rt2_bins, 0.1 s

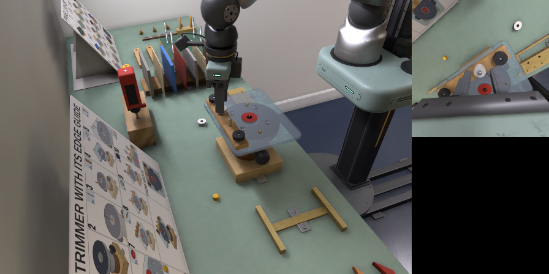R 607 200 186, 1 0 -100, -50 -86 0, 38. Base. Camera 837 805 641, -22 -72 -66, -94 33 -5

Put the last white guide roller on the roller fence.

0 129 117 133 128 128 128 167 128 128 128
